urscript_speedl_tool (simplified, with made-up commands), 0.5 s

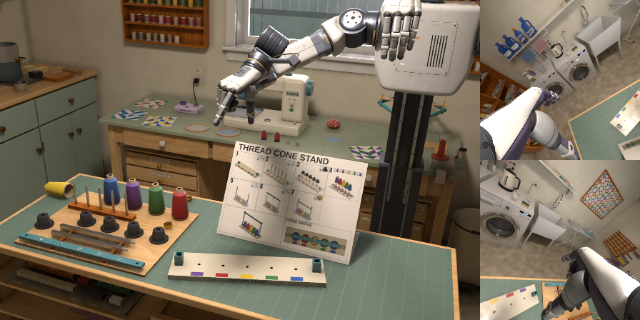R -7 399 1153, -14 98 -12, -73 -18 -66, 72, tips 15 -12 123, 15 106 124, 6 44 75, -10 40 66, -21 39 60. L 340 205 1105, 0 100 0, 31 0 95, 96, tips 15 12 123, 21 -106 124, 4 -106 125, -13 -107 122, -28 -104 102. Base. Camera 840, 1 40 92, 100 -2 0

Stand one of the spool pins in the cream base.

right: speedl(in_tool([0.000, 0.000, 0.000, 0.00, 0.00, 0.00]), a=5)
right: rq_move(64)
right: set_thumb([0.000, 0.000, 0.000])
right: set_index([0.000, 0.000, 0.000])
right: set_middle([0.000, 0.000, 0.000])
right: set_ring([0.000, 0.000, 0.000])
right: set_little([0.000, 0.000, 0.000])
left: speedl(in_tool([0.000, 0.000, 0.000, 0.00, 0.00, 0.00]), a=5)
left: rq_move(0)
left: set_thumb([0.000, 0.000, 0.000])
left: set_index([0.000, 0.000, 0.000])
left: set_middle([0.000, 0.000, 0.000])
left: set_ring([0.000, 0.000, 0.000])
left: set_little([0.000, 0.000, 0.000])
set_base([-0.011, -0.224, 0.212])
